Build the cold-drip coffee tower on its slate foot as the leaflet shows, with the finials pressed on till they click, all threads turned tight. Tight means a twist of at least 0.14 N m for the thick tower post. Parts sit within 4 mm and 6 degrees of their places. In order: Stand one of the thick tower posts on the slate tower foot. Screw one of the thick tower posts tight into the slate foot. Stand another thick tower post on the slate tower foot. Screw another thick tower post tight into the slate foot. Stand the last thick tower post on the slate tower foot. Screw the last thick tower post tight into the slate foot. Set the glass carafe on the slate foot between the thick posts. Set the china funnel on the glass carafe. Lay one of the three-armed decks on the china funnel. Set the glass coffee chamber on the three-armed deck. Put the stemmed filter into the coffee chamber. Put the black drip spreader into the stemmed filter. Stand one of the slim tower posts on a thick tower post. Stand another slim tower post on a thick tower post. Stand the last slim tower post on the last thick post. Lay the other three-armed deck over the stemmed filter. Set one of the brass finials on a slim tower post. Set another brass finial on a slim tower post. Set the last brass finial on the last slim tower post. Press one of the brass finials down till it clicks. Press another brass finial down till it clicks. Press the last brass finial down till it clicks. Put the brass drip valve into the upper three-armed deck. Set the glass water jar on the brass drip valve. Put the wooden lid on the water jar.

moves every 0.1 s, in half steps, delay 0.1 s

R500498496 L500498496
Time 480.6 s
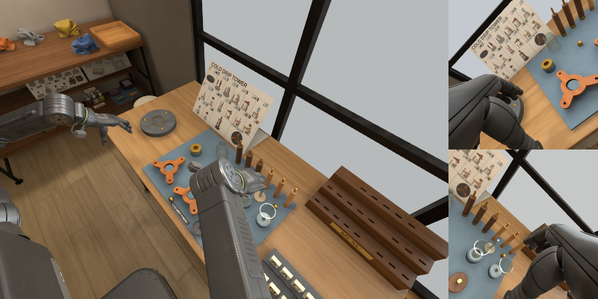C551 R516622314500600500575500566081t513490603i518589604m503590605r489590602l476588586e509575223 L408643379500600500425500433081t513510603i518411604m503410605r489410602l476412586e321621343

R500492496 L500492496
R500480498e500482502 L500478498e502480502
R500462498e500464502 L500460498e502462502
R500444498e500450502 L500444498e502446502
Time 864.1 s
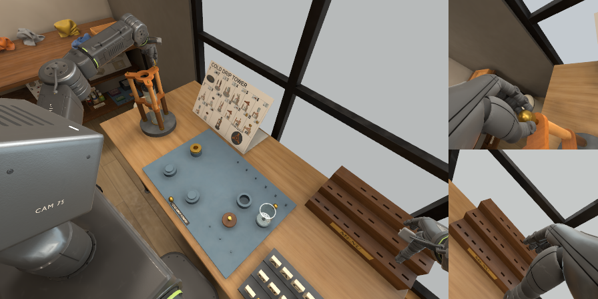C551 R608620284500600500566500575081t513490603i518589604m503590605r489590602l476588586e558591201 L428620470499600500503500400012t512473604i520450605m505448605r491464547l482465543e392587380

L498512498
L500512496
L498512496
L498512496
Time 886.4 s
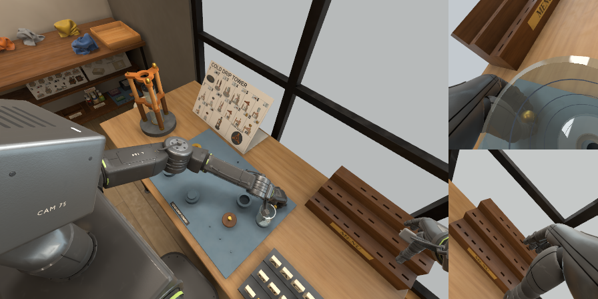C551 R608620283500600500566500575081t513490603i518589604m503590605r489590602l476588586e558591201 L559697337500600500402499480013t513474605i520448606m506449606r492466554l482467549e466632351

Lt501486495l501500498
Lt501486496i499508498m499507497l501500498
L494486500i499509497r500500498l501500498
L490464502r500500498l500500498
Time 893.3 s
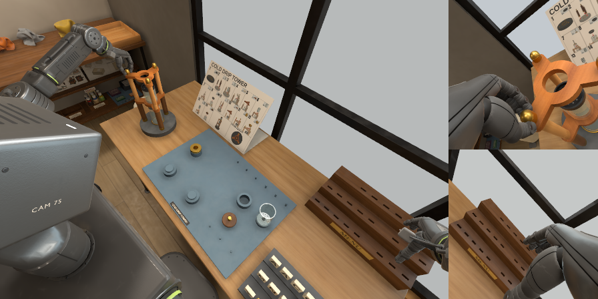C551 R608620284500600500566500575081t513490603i518589604m503590605r489590602l476588586e558590201 L402623456499600500456500410012t512474604i520449605m506450605r491464547l482465543e365597368

L498500498500502500500t500496499i500502499m500501499
Lt500501500i500499500m500499500
L498498498500500500500t500501500i500499500m500499500
Lt500502500i500498500m500498500
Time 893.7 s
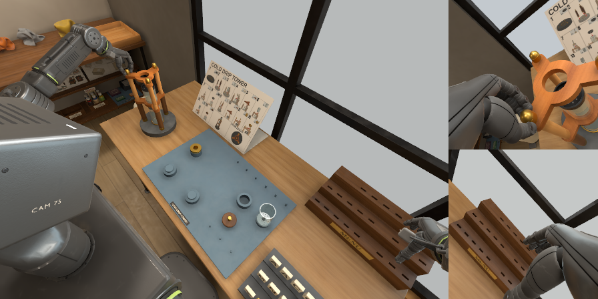C551 R608620284500600500566500575081t513490603i518589604m503590605r489590602l476588586e558590201 L401624456499600500456500410016t512476605i520447605m506448605r491464547l482465543e365597368

L500494498t500502500i500498500m500497500
L500478498t500506500i500494500m500493500r500501501l500501501
L500462498502498498500t500507500i500493500m500491500r500502503l500500502
L498460496512492492500i500494500r500501505l500501503
L496470494522484484500l501502505
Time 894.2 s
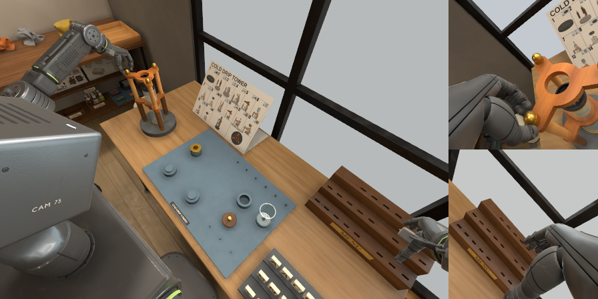C551 R608620284500600500566500575081t513490603i518589604m503590605r489590602l476588586e558590201 L402619456501600502457502410030t512482605i520440605m506440605r491466550l481465545e365597368

L494478492530480480500t501501500r500500502
L494482490532478478500i500499500r500500502l500500502
L496484490534476478500l500500502
L498486492534476480500r500500502
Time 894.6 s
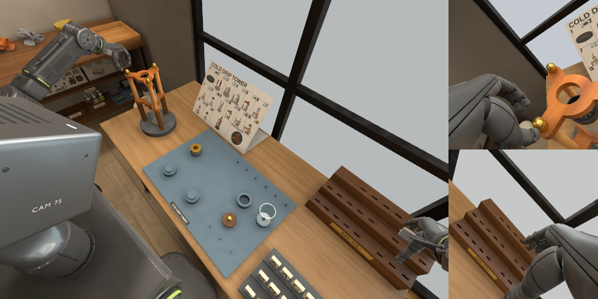C551 R608619283500600500566500575081t513490603i518589604m503590605r489590602l476588586e558590201 L401616456510598518469521407032t513483604i520439605m506438605r491466553l482467548e356598361

L500488492528482484500r500500502
L500492492522488488500
hold
L498498496506496496500
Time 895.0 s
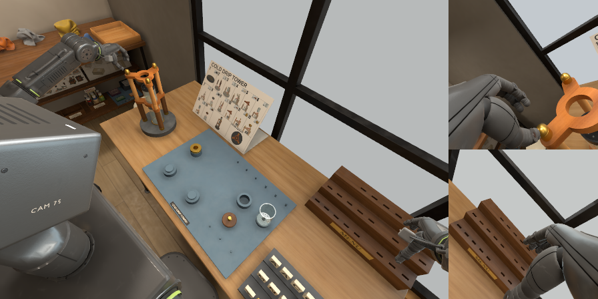C551 R608620283500600500566500575081t513490603i518589604m503590605r489590602l476588586e558590201 L401614455516592535482538409033t513483604i520438605m506438605r491466555l482467550e352599355

L500498498
hold
hold
hold
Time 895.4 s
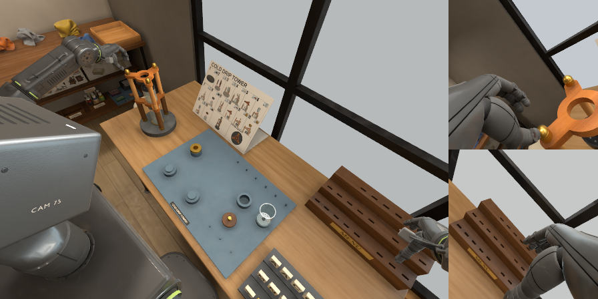C551 R608620284500600500566500575081t513490603i518589604m503590605r489590602l476588586e558590201 L401614455517591537483539410033t513483604i520438605m506438605r491466555l482467550e352599355

Lt513495500i500490501m500496501r500500501
Lt534478494i501473498m500478503r500502513l501501505
Lt543460481i502454486m499459498r498481540l497493525
Lt531448467i502456479m498446485r493438541l489466537
Lt502447462m498456479r494412511l482436520
